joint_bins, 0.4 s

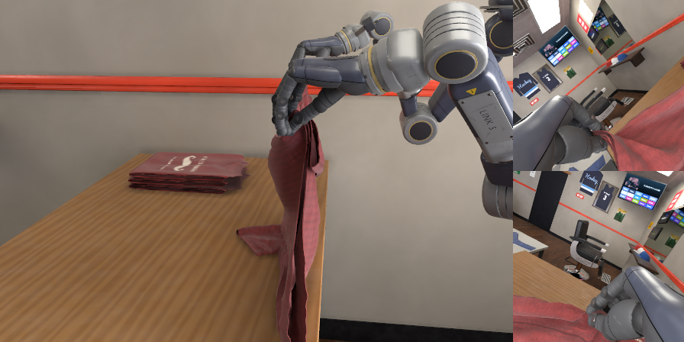R joints 18 42 -26 111 20 -83 22, 572 -115 1171, 40 28 -88, 91 4 42, 0, tips 15 41 125, 23 51 126, 2 49 125, -12 47 122, -27 48 109. L joints 53 50 -6 82 66 -88 -44, 546 444 1170, 49 -20 -85, -78 32 -53, 0, tips 14 -47 124, 23 -57 127, 4 -47 125, -12 -47 122, -27 -49 110. Torso joints 659. Base. Camera 494 1149 1309, 14 -95 -28, -99 -14 0

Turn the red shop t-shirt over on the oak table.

143 115 134 149 139 120 117 0 128 128 128 128 128 128 128 128 128 128 128 128 128 128 128 131 118 130 144 135 118 128 0 128 128 128 128 128 128 128 128 128 128 128 128 128 128 128 128 128 128 128
